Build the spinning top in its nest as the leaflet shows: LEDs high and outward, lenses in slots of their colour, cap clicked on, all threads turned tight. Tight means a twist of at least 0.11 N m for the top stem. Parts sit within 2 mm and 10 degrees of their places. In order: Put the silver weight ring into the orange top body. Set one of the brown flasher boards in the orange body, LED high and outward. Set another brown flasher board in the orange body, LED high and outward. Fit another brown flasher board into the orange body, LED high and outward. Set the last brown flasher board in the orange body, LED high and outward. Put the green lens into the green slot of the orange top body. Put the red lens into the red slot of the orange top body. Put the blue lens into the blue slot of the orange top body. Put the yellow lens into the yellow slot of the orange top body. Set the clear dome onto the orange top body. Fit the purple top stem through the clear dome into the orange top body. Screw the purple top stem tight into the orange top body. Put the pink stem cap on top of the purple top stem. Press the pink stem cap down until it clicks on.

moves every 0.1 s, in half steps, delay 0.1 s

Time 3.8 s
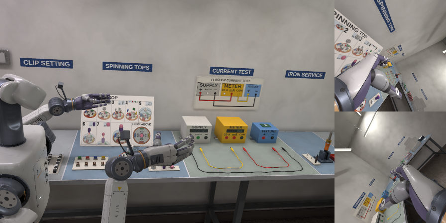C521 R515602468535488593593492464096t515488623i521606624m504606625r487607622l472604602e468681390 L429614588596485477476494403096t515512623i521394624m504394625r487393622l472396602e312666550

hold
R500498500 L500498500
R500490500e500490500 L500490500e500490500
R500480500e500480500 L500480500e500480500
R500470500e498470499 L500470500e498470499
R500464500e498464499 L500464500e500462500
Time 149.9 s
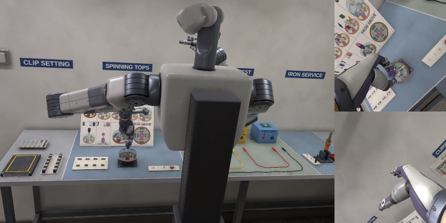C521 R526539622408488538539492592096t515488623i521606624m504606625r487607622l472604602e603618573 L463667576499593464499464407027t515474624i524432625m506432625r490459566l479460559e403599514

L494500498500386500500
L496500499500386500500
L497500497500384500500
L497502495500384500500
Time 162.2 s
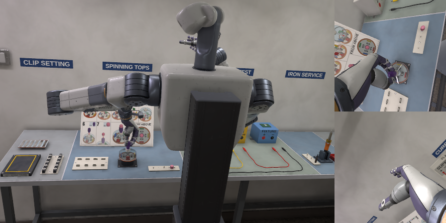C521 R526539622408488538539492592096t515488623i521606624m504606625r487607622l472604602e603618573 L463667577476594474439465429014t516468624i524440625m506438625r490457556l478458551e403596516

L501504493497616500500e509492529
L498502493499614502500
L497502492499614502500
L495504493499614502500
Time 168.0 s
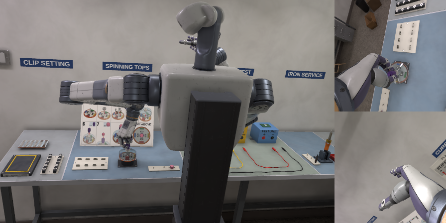C521 R527539622408488538539492592096t515488623i521606624m504606625r487607622l472604602e603618573 L463668576523594527560465572011t523465624i523438625m504438624r490459557l478459551e409591533

hold
Lt488476489r500499499
L499504502503502500500t495483494i499510497m501508497
Lt496494498i500503499m501503499
Lt500501500i500499500m500499500r500501500
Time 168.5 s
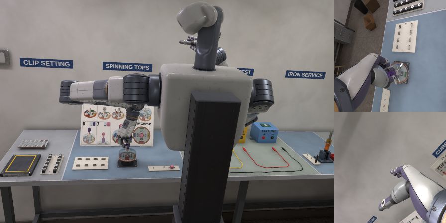C521 R526539622408488538539492592096t515488623i521606624m504606625r487607622l472604602e603618573 L463668576523594526561465571011t523465624i523438625m504438624r490457556l478458551e409591533

Lt499503500i499497500m500496500
Lt499504500i499495500m500494500
Li500496500
Lt499504500i500499500m500499500r500500501l500500501
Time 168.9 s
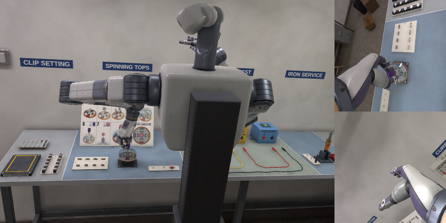C521 R526539622408488538539492592096t515488623i521606624m504606625r487607622l472604602e603618573 L463668576523593527561464571018t523468624i523435625m504435624r490458556l478458551e409591532

L501498498t496504500i501500500m501500500r500501502l501502504
L501498498500498500500t494504501i500499501m501499501r500501505l500501503
L500498500500484500500m501499501l501502505
L500496500500468500500t496502500i500499500m501499501r499499505l500500503
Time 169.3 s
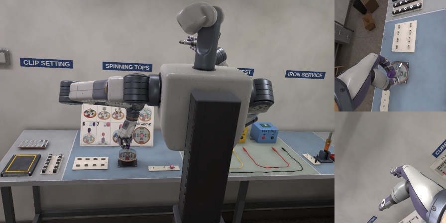C521 R526539622408488538539492592096t515488623i521606624m504606625r487607622l472604602e603618573 L463668576523593527561464571025t519473624i524433625m505433624r490459559l478460554e409591532

L501496498500448500500r500500505l500500503
L504498498500432500500l500500502
L504500498500422500500r500500502
L506500500500422500500r500500501l501500501
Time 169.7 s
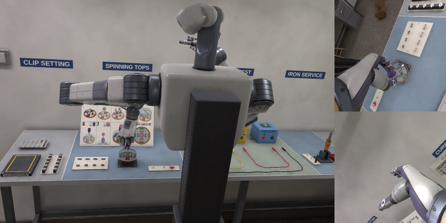C521 R526539622408488538539492592096t515488623i521606624m504606625r487607622l472604602e603618573 L463667576513593533534464587028t515475624i523432625m506432625r490459565l478460558e409593532

L503502500500436500500l501500501
L500500500500456500500
L500500500500476500500l500501501
hold
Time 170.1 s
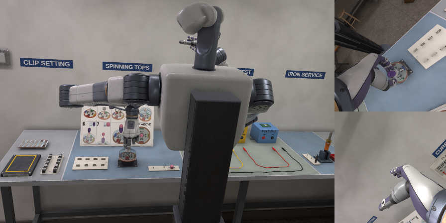C521 R526539622408488538539492592096t515488623i521606624m504606625r487607622l472604602e603618573 L463667576496593536492464593028t515475624i524432625m506432625r490459566l479460559e409595531

hold
hold
Lt500496500i500504500m500505500
hold
Lt500496500i500504500m500505500
